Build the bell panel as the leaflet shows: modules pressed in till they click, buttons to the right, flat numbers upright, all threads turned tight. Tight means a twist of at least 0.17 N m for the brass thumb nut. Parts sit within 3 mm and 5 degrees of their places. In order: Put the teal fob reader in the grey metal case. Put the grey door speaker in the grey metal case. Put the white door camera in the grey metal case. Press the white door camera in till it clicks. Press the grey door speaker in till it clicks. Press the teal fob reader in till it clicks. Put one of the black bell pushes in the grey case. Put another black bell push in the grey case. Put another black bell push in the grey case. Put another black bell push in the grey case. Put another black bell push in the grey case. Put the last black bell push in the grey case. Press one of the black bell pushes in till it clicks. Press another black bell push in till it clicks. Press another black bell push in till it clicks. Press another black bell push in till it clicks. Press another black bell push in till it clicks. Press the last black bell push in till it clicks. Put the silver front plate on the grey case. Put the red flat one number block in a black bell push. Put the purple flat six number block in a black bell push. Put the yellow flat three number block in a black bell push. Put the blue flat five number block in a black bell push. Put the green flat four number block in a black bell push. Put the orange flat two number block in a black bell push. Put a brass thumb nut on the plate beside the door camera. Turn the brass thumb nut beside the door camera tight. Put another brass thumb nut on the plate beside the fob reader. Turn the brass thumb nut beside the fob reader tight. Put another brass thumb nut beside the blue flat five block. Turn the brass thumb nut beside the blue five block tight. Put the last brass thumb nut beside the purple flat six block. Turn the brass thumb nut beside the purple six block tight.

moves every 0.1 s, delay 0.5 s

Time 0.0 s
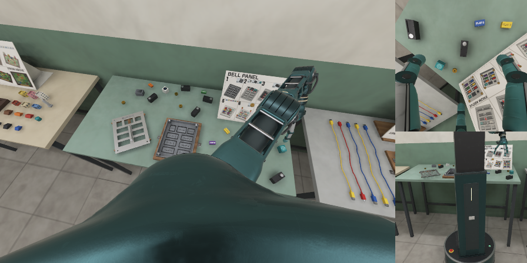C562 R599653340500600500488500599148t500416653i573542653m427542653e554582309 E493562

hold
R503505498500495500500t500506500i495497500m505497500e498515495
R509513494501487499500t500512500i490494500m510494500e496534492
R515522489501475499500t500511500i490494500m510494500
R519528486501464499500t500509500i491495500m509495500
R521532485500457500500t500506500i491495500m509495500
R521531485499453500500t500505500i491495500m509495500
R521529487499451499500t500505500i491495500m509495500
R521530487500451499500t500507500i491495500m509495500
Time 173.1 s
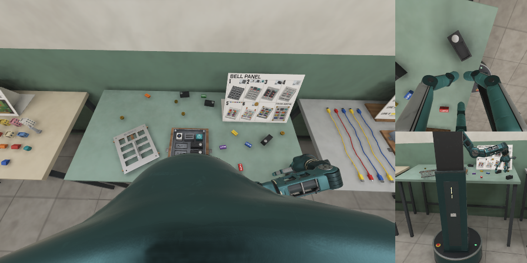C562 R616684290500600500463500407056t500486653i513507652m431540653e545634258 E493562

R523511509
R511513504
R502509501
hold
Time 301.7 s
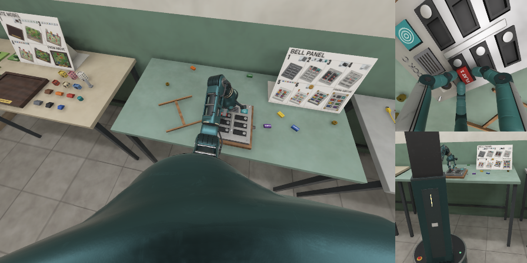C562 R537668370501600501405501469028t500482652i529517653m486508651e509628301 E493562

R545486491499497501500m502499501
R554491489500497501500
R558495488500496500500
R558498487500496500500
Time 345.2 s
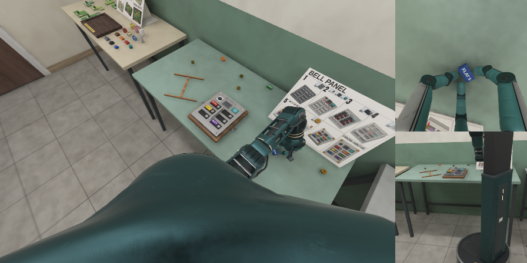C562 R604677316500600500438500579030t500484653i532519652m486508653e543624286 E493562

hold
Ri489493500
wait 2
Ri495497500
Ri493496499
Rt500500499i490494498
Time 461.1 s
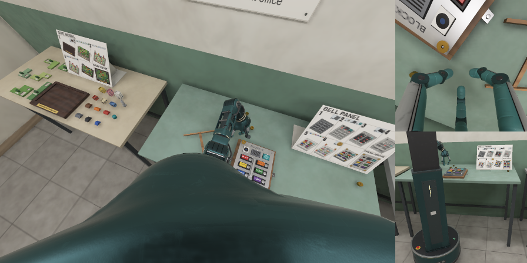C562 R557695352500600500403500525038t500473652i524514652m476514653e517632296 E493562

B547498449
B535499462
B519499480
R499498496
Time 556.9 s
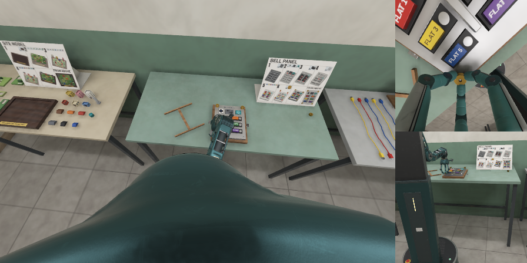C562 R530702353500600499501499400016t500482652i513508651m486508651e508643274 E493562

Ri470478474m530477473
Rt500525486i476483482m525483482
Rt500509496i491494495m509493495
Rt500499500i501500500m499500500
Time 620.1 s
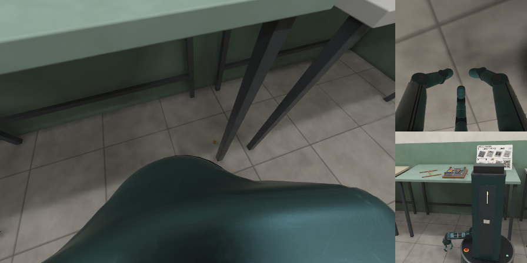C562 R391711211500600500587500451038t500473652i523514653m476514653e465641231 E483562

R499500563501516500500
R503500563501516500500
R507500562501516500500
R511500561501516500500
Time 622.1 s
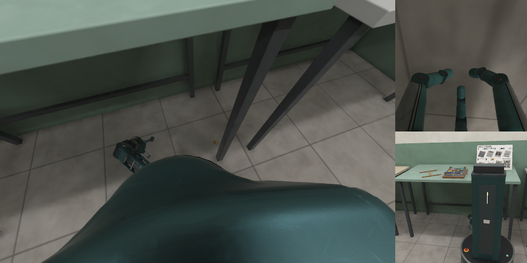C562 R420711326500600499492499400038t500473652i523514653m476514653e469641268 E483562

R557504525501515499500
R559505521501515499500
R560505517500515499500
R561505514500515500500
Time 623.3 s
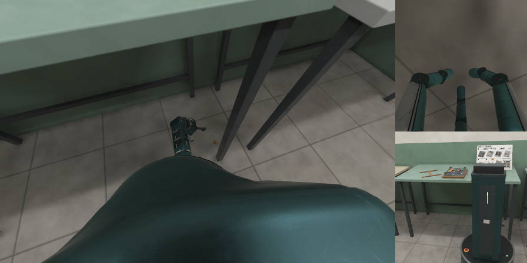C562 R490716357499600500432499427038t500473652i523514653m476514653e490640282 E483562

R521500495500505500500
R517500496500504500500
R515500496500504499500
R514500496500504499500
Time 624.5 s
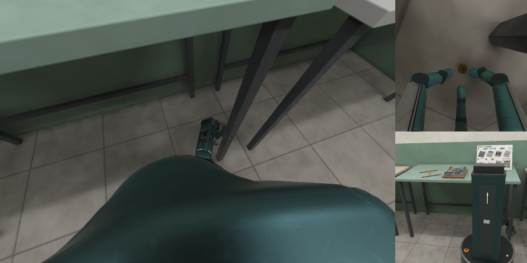C562 R530718352500600500411500454038t500473652i523514653m476514653e503640282 E483562

R500508498
R500516496
R500520497
R500518499
R500515500
R500511500
R500506500
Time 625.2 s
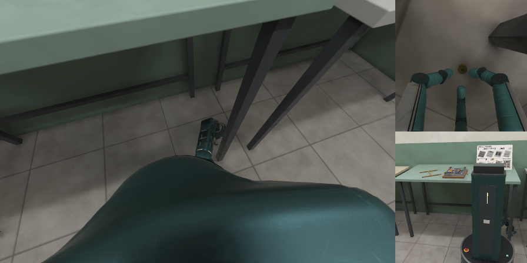C562 R530719352500600500411500454038t500473652i523514653m476514653e503640283 E483562

hold
hold
hold
hold
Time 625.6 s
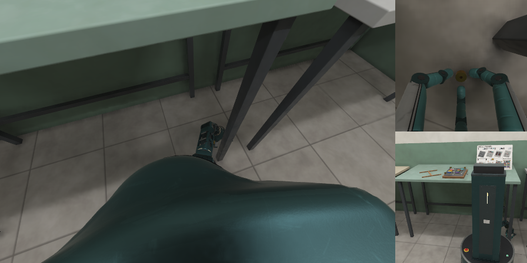C562 R530727351500600500411500454038t500473652i523514653m476514653e504638286 E483562

Rt500504500i495497500m505497500
hold
Rt500504501i495497500m505497500
Rt500504500i495497499m505497499
Rt500505500i495497500m505497500
Rt500506500i495497500m504497500
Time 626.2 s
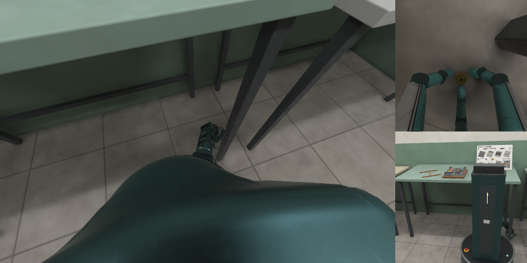C562 R530728351500600500411500454037t500473652i523513653m477514653e504638287 E483562

Rt500505500i499500500m499500500
R500501500t500506497i491495495m509495495
R500501500t500518490i476486484m524486485
Rt500528482i464480471m535480472
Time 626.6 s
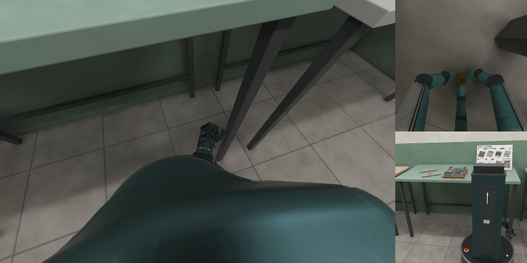C562 R530728351500600500411500454024t500479653i517510653m483510652e504638287 E483562

Rt500529480i462478467m536479469
hold
Rt500527482m535480470
Rt500527483i461478466
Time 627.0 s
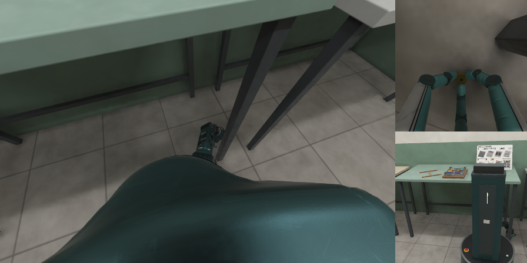C562 R530728351500600500411500454019t500482653i515509653m484509652e504638287 E483562

Rm535481470
R500496500
R500489500
R492484503500499500500
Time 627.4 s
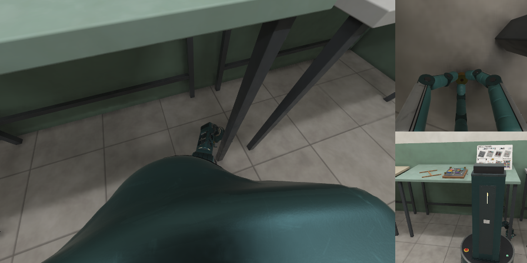C562 R530728351500600500411500454016t500484651i516509652m486508651e504638287 E483562

R479483508500495500500i461478466m535481470
R463485511500492500500t500526483i461478466m535481470
R452485512500489499500i461478466m535481470
R445486510500487500500i461478466m535482471
R443487508500486500500i461478466m535482471
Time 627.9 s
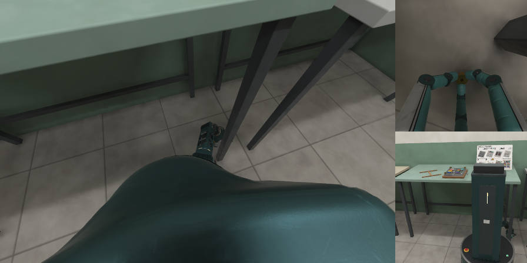C562 R530726351500600500411500454016t500484651i515509652m486508651e503639285 E483562

R443488504500486501500i461478466m536482471
R442488501500487501500i461478466m536482471
R442490497500486501500i461478466m536482471
R442492494500486501500t500526484m536482471
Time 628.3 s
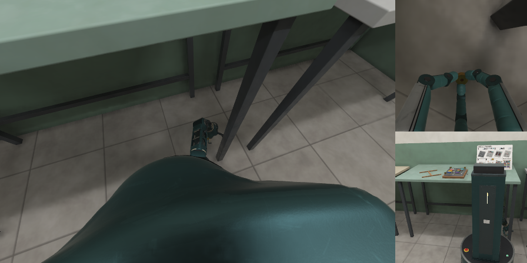C562 R517720355501600500416501445016t500484651i515509652m486508651e498640283 E483562

R442494490499485501500i461478465m536482471
R443496488499485501500i461478465m536483471
R444497485500485501500i461479465m536483471
R444498481500485500500i461479466m536483471
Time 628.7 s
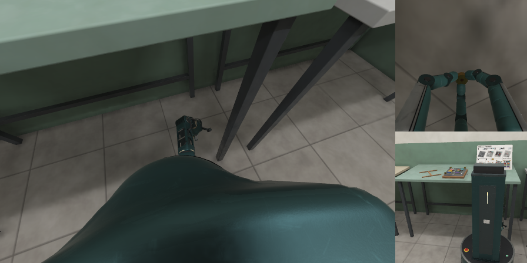C562 R493714357501600500429501430016t500484651i515509652m486508651e490641281 E483562

R445499478500485500500i461479466m536483471
R446500476500485501500i461479466m536483471
R448500473499485501500i461479466m536483471
R450500469499485501500i461479466m536483471
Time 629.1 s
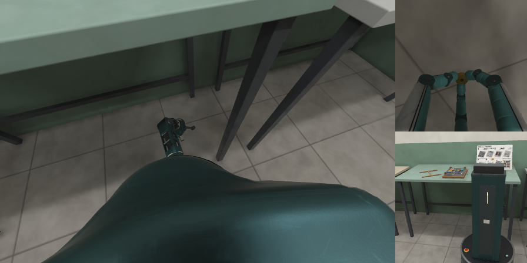C562 R468712354500600500445500416016t500484651i515509652m486508651e483641279 E483562

R452500467500485501500i461479466m536483471
R453500464500484500500t501526484i461479466m536484471
R455500462500484500500t501526484i461479466m536484471
R458500459499485501500t501526484i461479465m536484471
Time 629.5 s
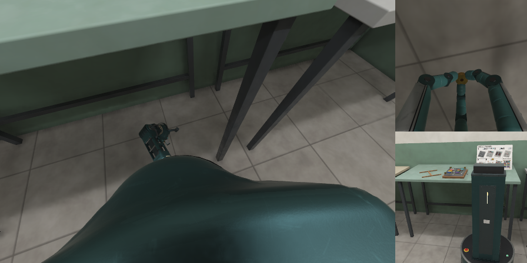C562 R445711345501600501464501407016t500484651i515509652m486508651e476641275 E483562

R460500457499485501500t501526484i461479465m536484471
R462500455499485500500t501526484i461479465m537484471
R465500453500485500500t501526484i461479466m537484471
R468500451500485501500t501526484i461479466m537484471
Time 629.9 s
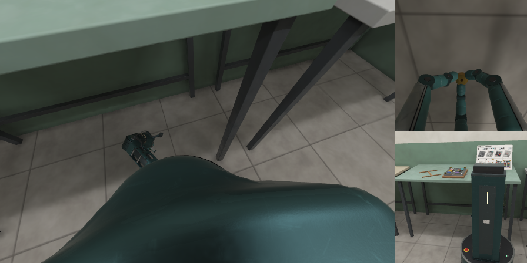C562 R425711331501600501486501401016t500484651i515509652m486508651e470641270 E483562

R470500449499485501500t501526484i461479465m537484471
R473500448499484500500t501526484i461479465m537484471
R476500446499484500500i461479465m537484471
R479500445499485501500i461479465m537484471
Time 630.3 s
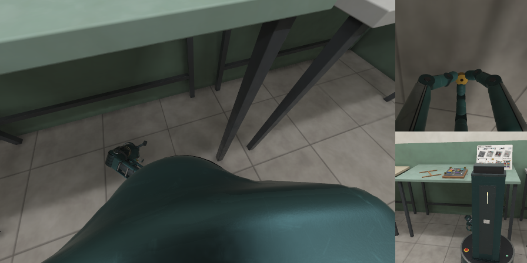C562 R408711313501600500508500400016t500484651i515509652m486508651e465641264 E483562

R482499444499485501500t501525485i461479465m537484471
R486499443500485500500t501525485i461479465m537484471
R489500442500485500500t501525485i461479465m537485471
R492500442499485500500t501525485i461479465m537485471
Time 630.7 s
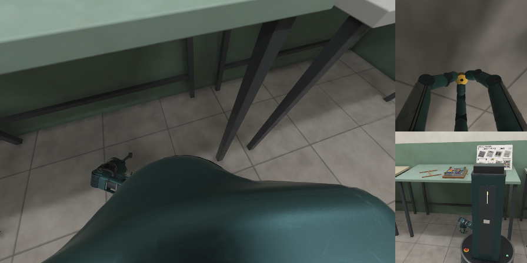C562 R395711292500600500530500405016t500484651i515509652m486508651e462641256 E483562

R495500442499484500500t501525485i461479465m537485471
R498500441499484500500t501525485i461479465m537485471
R501500441499485500500t501525485i461479465m537485471
R504500441499485500500t501525485i461479465m537485472
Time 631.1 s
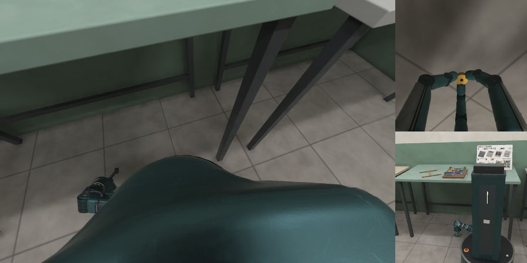C562 R388711269500600501550500413016t500484651i515509652m486508651e461641249 E483562

R508500442500485500500t501525485i461479465m537485472
R511500444500485500500t501525485i461479465m537485472
R512500451499487500500t501525485i461479464m537485471
R511499462499490500500t501525485i460479464m537485471
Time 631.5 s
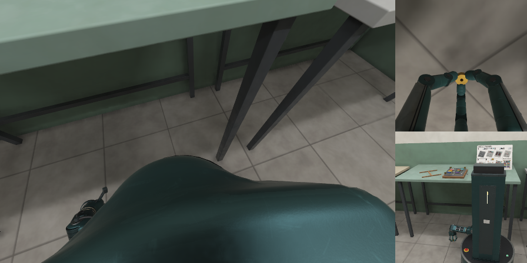C562 R385711245500600501568500427016t500484651i515509652m486508651e461641241 E483562

R507500476499493500500t501525485i461479464m537485471
R503500489i461479465m537485472
Ri461479465m537485472
Rt501525486i461479465m537485472
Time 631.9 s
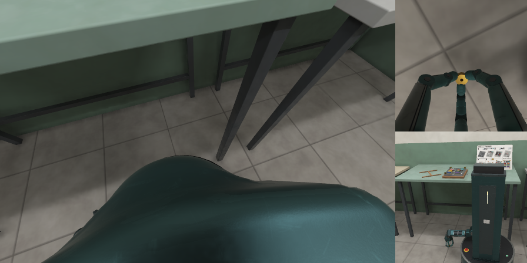C562 R388711220500600501582501443016t500484651i515509652m486508651e463641233 E483562

Rt501525486i461479465m537485472
Rt501525485i461479464m537486471
Rt501525485i461479465m537486472
Rt501525485i461479465m537486472
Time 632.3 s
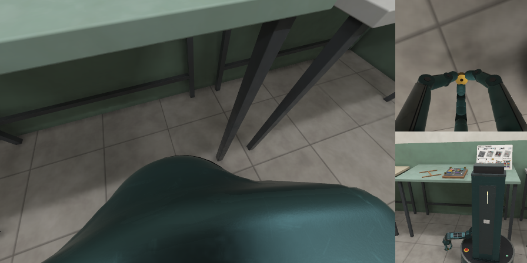C562 R391711209500600500588500452016t500484651i515509652m486508651e465641230 E483562

Rt501525485i461479465m537486472
R500499500t501525485i461479465m537486472
R500497500t501525485i461479465m537486472
R500493500t501525485i461479464m537486472e500494500
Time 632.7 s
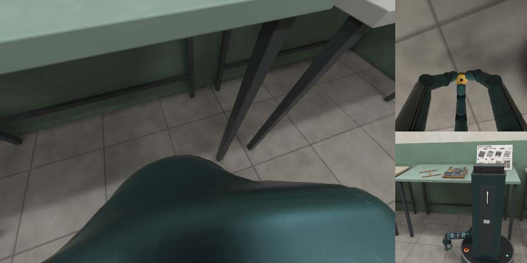C562 R391711209500600500588500452017t500483651i515509652m486508651e465641230 E483562

R500490500t501525485i461479464m537486472e500488500
R500486500t501525485i461479464m537486472e500484500
R500484500t501525485i461479464m537486472e500483500
R500480500t501525485i461479464m537486472e500481500
R500477500t501525485i461479464m537486472e500479500
R500474500t501525485i461479464m537486472e501478500
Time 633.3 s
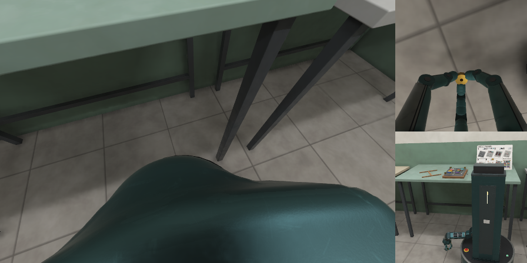C562 R392711209500600500588500452017t500483651i515509652m486508651e465641230 E483562

R500473500t501525485i461479464m537486472e501478500
R500475500t501525485i461479464m537486472e500478500
R500477500t501525485i461479464m537486472e500478500
R500478500t501525485i461479464m537486472e500478500
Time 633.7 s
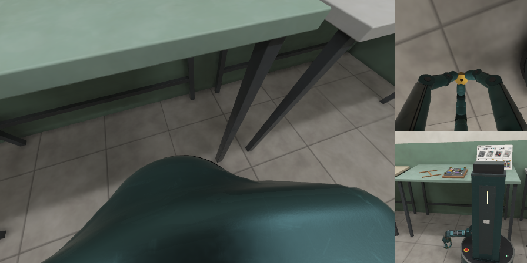C562 R391711209500600500588500452017t500483651i515509652m486508651e465641230 E483562

R500479500t501525485i461479464m537487472e500478500
R500478500t501525485i461479464m537487472e500478500
R500478500t501524485i461479464m537487472e500478500
R500479500t501524485i461479464m537487472e500478500
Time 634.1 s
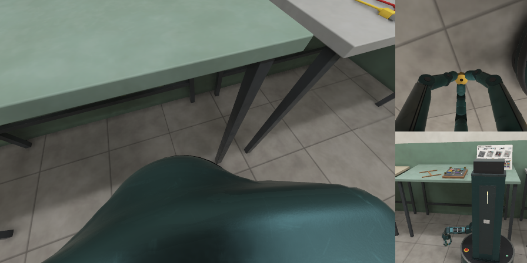C562 R391709209500600500588500452017t500483651i515509652m486508651e465641230 E483562

R500478500t501524485i461479464m537487472e500478500
R500478500t501524486i460479464m537487473e500478500
R500477500t501524486i460479464m537487473e500478500
R500479501t501524486i460479464m537487473e500478500
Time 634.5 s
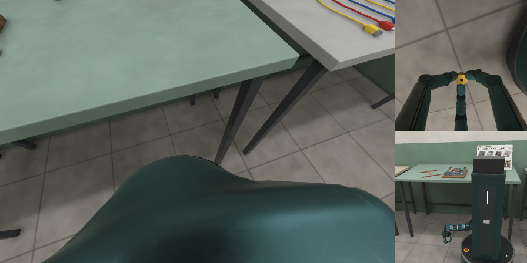C562 R391709209500600500588500452017t500483651i515509652m486508651e465641230 E483562

R500479500t501524486i460479464m537487473e500478500
R500478500t501524486i460479464m537487473e500478500
R500477500t501524486i460479464m537487473e500478500
R500478500t501524486i460479464m537487473e500478500
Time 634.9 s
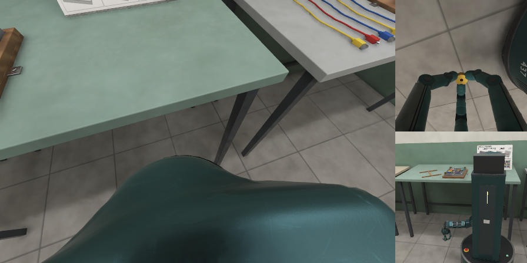C562 R391709209500600500588500452017t500483651i515509652m486508651e465641230 E483562

R501480500t501524486i460479464m537487473e500478500
R500478500t501524486i460479464m537487473e500478500
R500477500t501524486i460479464m537487473e500478500
R500476500t501524486i460479464m537487473e500478500
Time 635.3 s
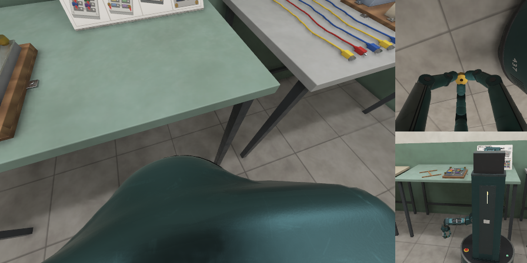C562 R391710209500600500588500452017t500483651i515509652m486508651e465641230 E483562

R500478500t501524486i460479464m537487473e500478500
R500480500t501524486i460479464m537487473e500478500
R500479500t501524486i460479464m537488473e500478500
R500477500t501524486i460479464m537488473e500478500
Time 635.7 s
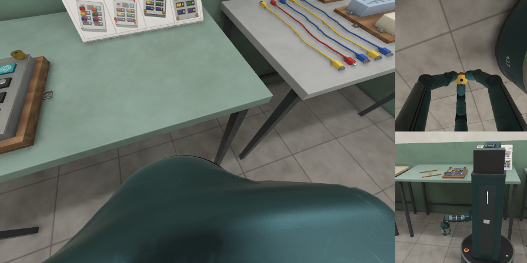C562 R392710209500600500588500452017t500483651i515509652m486508651e465641230 E483562

R500476500t501524487i460479464m537488473e500478500
R500477500t501524486i460479463m537488473e500478500
R500478500t501524486i460479463m537488473e500478500
R500479500t501524486i460479464m537488473e500478500
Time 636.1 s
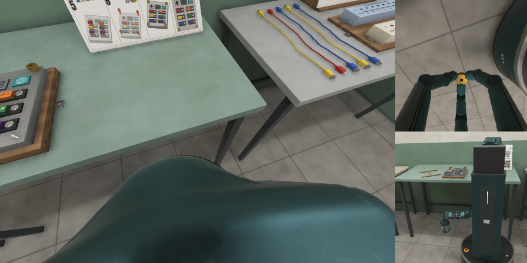C562 R392710209500600500588500452017t500483651i515509652m486508651e465641230 E483562

R500478500t501524486i460479463m537488473e500478500
R500478500t501524486i460479463m537488473e500478500
R500478500t501524486i460479463m537488473e500478500
R500478500t501524486i460479463m537488473e500478500
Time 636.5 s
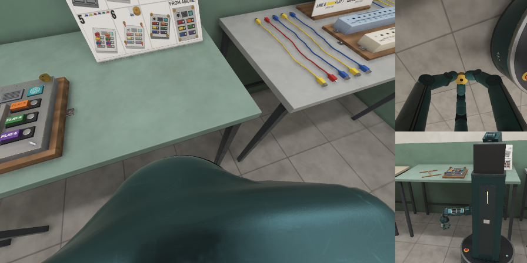C562 R391709209500600500588500452017t500483651i515509652m486508651e465641230 E483562

R500478500t501524486i460479463m537488473e500478500
R500478500t501524486i460479463m537488473e500478500
R500479500t501524486i460479463m537488473e500478500
R500481500t501524486i460479463m537488473e499478500
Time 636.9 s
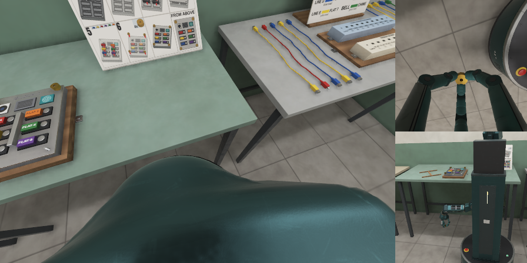C562 R391709209500600500588500452017t500483651i515509652m486508651e465641230 E483562

R500484500t501524486i460479463m537488473e499478499
R500487500t501524486i460479463m537488473e499482500
R500490500t501524486i460479463m537488473e500489500
R500494500t501524486i460479463m537488473e500495500
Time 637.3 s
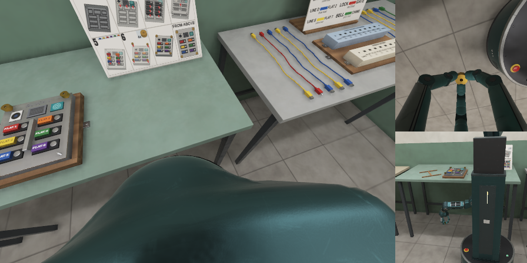C562 R391710209500600500588500452017t500483651i515509652m486508651e465641230 E483562

Rt501523486i460479463m537489473
R500499500t501523486i460479463m537489473
Rt501523487i460479464m537489474
Rt501523487i460479464m537489474
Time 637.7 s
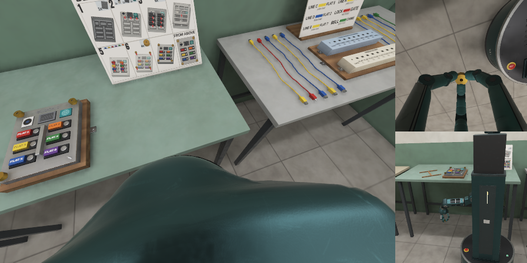C562 R391711209500600500588500452017t500483651i515509652m486508651e465641230 E483562

Rt501523487i460479464m537489474
Rt501523487i460479463m537489474
R500497500t501523487i460479463m537489474
R500494500t501523487i460479463m537489474e500494500
R500490500t501523487i460479463m537489474e500489500
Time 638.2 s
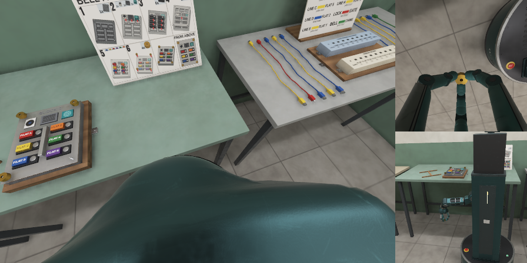C562 R391711209500600500588500452017t500483651i515509652m486508651e465641230 E483562

R500487500t501523487i460479463m537489474e500485500
R500484500t501523487i460479463m537489474e500484500
R500481500t501523487i460479463m537489474e500481500
R500477500t501523487i460479463m537489474e500479500
R500474500t502523487i460479463m537489474e501478500
R501473500t502523487i460479463m537489474e501478501
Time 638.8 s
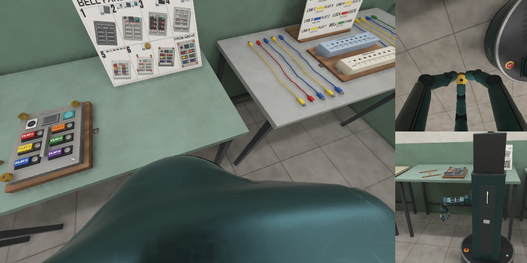C562 R391711209500600500588500452017t500483651i515509652m486508651e465641230 E483562

R500473500t502523487i460479463m537489474e501478500
R500476500t502523487i460479463m537489474e500478500
R500479500t502523487i460479463m537489474e500478500
R500479501t502523487i460479463m537489474e500478500
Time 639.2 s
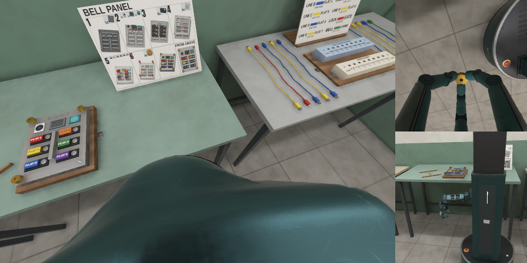C562 R391711209500600500588500452017t500483651i515509652m486508651e465641230 E483562

R500478500t502523487i460479463m537490474e500478500
R500477500t502523487i460479463m537490474e500478500
R500477500t502523487i460479463m537490474e500478500
R500478500t502523487i460479463m537490474e500478500
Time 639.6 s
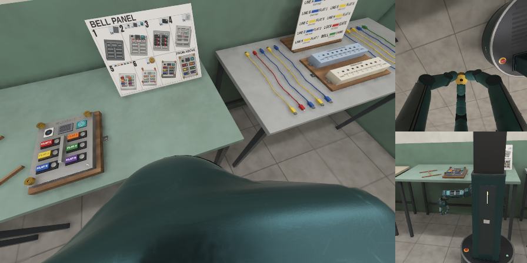C562 R391709209500600500588500452017t500483651i515509652m486508651e465641230 E483562

R500478500t502523487i460479463m537490474e500478500
R500479500t502523487i460479463m537490474e500478500
R500479500t502523487i460479463m537490474e500478500
R500478500t502523487i460479463m537490475e500478500
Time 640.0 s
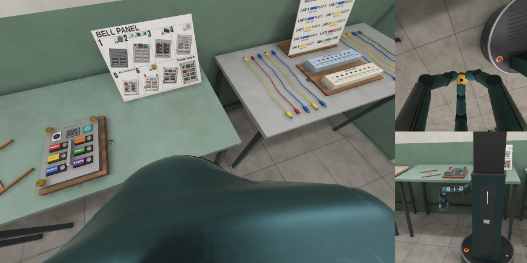C562 R391709209500600500588500452017t500483651i515509652m486508651e465641230 E483562

R500477500t502523487i460479463m537490475e500478500
R500478500t502523487i460479463m537490475e500478500
R500479500t502523487i460479462m537490474e500478500
R500478500t502523487i460479462m537490474e500478500
